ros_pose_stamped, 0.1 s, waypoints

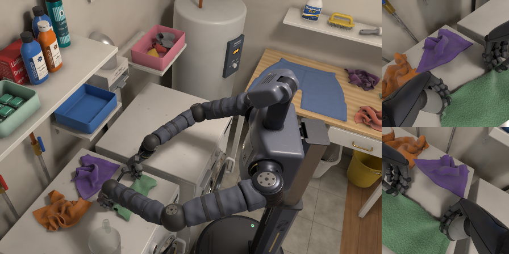R 586 -39 874, -18 29 -94, 92 -30 -27, 4, tips 15 39 124, 21 57 125, 4 57 125, -13 54 122, -28 56 109. L 652 105 875, -34 -7 -94, -85 46 28, 2, tips 16 -40 123, 21 -58 125, 4 -56 124, -13 -54 122, -28 -56 110. Base. Camera 334 937 2224, 1 -70 -71, -100 -8 6
right_pose: {position: {x: 0.5860, y: -0.0394, z: 0.8739}, orientation: {x: -0.806, y: -0.567, z: -0.009, w: 0.173}}
right_gripper: {position: 0.0035}
right_thumb: {thumb_x: 0.0152, thumb_y: 0.0387, thumb_z: 0.1239}
right_index: {index_x: 0.0210, index_y: 0.0573, index_z: 0.1251}
right_middle: {middle_x: 0.0041, middle_y: 0.0571, middle_z: 0.1249}
right_ring: {ring_x: -0.0130, ring_y: 0.0540, ring_z: 0.1218}
right_little: {little_x: -0.0278, little_y: 0.0559, little_z: 0.1092}
left_pose: {position: {x: 0.6521, y: 0.1051, z: 0.8753}, orientation: {x: 0.518, y: -0.836, z: -0.061, w: 0.167}}
left_gripper: {position: 0.0019}
left_thumb: {thumb_x: 0.0163, thumb_y: -0.0401, thumb_z: 0.1230}
left_index: {index_x: 0.0211, index_y: -0.0575, index_z: 0.1249}
left_middle: {middle_x: 0.0041, middle_y: -0.0565, middle_z: 0.1244}
left_ring: {ring_x: -0.0128, ring_y: -0.0544, ring_z: 0.1219}
left_little: {little_x: -0.0279, little_y: -0.0564, little_z: 0.1096}
base: {forward: 0.0000, left: 0.0000, turn_left: 0.000}

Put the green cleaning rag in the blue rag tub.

right_pose: {position: {x: 0.5908, y: -0.0388, z: 0.8733}, orientation: {x: -0.806, y: -0.575, z: -0.043, w: 0.133}}
right_gripper: {position: 0.0130}
right_thumb: {thumb_x: 0.0152, thumb_y: 0.0317, thumb_z: 0.1239}
right_index: {index_x: 0.0210, index_y: 0.0613, index_z: 0.1251}
right_middle: {middle_x: 0.0041, middle_y: 0.0611, middle_z: 0.1249}
right_ring: {ring_x: -0.0130, ring_y: 0.0620, ring_z: 0.1218}
right_little: {little_x: -0.0278, little_y: 0.0629, little_z: 0.1092}
left_pose: {position: {x: 0.6541, y: 0.1023, z: 0.8744}, orientation: {x: 0.516, y: -0.845, z: -0.014, w: 0.141}}
left_gripper: {position: 0.0138}
left_thumb: {thumb_x: 0.0153, thumb_y: -0.0311, thumb_z: 0.1250}
left_index: {index_x: 0.0211, index_y: -0.0625, index_z: 0.1259}
left_middle: {middle_x: 0.0041, middle_y: -0.0625, middle_z: 0.1254}
left_ring: {ring_x: -0.0128, ring_y: -0.0624, ring_z: 0.1219}
left_little: {little_x: -0.0279, little_y: -0.0644, little_z: 0.1096}
